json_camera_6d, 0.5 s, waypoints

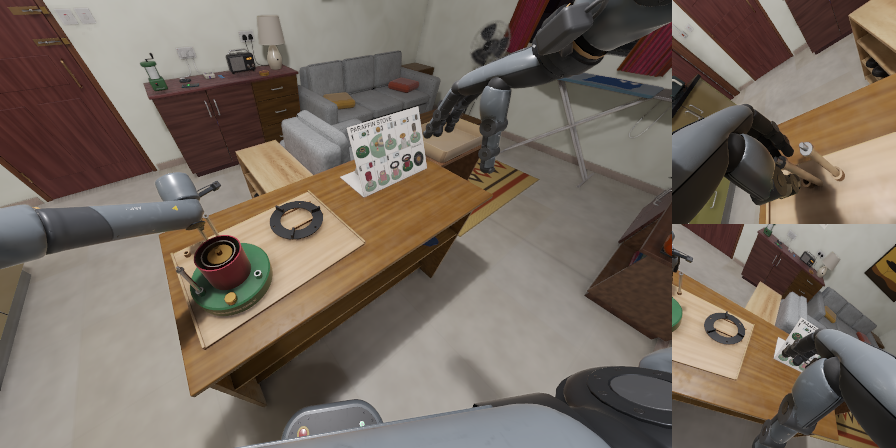R 195 -126 357, 0 68 73, -36 -68 63, 96, tips 17 -13 122, 29 106 123, 6 107 125, -18 107 121. L -454 -2 728, 0 69 73, 81 43 -40, 25, tips 17 -25 124, 25 -65 125, 6 -68 124, -13 -40 66. Camera 660, 0 -68 -73
{"right": {"position": [0.195, -0.126, 0.357], "rotation": [-0.931, 0.266, -0.250, -0.365, -0.682, 0.634], "gripper": 0.096, "thumb": [0.017, -0.013, 0.122], "index": [0.029, 0.106, 0.123], "middle": [0.006, 0.107, 0.125], "ring": [-0.018, 0.107, 0.121]}, "left": {"position": [-0.454, -0.002, 0.728], "rotation": [0.590, -0.585, 0.557, 0.808, 0.429, -0.405], "gripper": 0.025, "thumb": [0.017, -0.025, 0.124], "index": [0.025, -0.065, 0.125], "middle": [0.006, -0.068, 0.124], "ring": [-0.013, -0.040, 0.066]}}

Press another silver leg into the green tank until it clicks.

{"right": {"position": [0.195, -0.126, 0.356], "rotation": [-0.931, 0.265, -0.250, -0.365, -0.682, 0.634], "gripper": 0.096, "thumb": [0.017, -0.013, 0.122], "index": [0.029, 0.106, 0.124], "middle": [0.006, 0.107, 0.125], "ring": [-0.018, 0.107, 0.121]}, "left": {"position": [-0.454, 0.002, 0.732], "rotation": [0.590, -0.586, 0.555, 0.807, 0.430, -0.404], "gripper": 0.009, "thumb": [0.017, -0.033, 0.124], "index": [0.024, -0.053, 0.124], "middle": [0.006, -0.060, 0.124], "ring": [-0.013, -0.040, 0.066]}}
